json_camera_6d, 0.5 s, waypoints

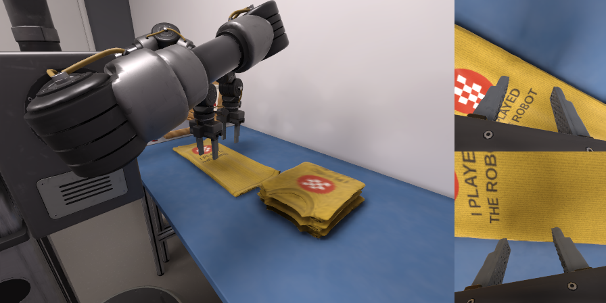R -68 7 774, 5 90 43, 79 23 -57, 56. L 11 -56 919, -2 93 38, 79 24 -56, 56. Base. Camera 382, -2 -92 -40
{"right": {"position": [-0.068, 0.007, 0.774], "rotation": [0.607, -0.373, 0.702, 0.793, 0.227, -0.565], "gripper": 0.056}, "left": {"position": [0.011, -0.056, 0.919], "rotation": [0.615, -0.289, 0.734, 0.789, 0.243, -0.565], "gripper": 0.056}, "base": [0.000, 0.000, 0.000]}

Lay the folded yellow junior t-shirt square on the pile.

{"right": {"position": [-0.100, 0.014, 0.802], "rotation": [0.771, -0.327, 0.547, 0.633, 0.295, -0.716], "gripper": 0.056}, "left": {"position": [0.026, -0.033, 0.901], "rotation": [0.776, -0.230, 0.587, 0.630, 0.296, -0.718], "gripper": 0.056}, "base": [0.000, 0.000, 0.000]}
